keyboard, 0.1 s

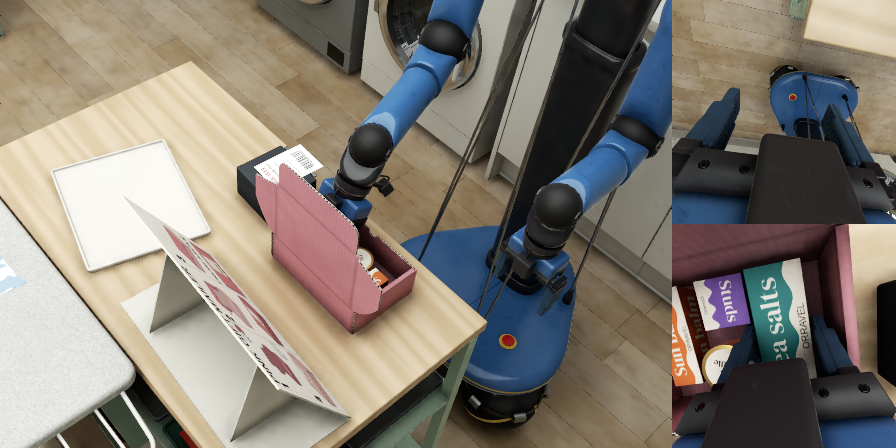R 56 1178 952, -32 91 -28, -66 0 75, 60. L 416 1153 849, -1 100 0, -66 0 75, 94. Base. Camera 2072, 5 76 65, 100 -7 0

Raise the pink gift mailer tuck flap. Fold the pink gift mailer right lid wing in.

R> r12 w1 L> a7 r5 s4 i2 q3 j2 x40
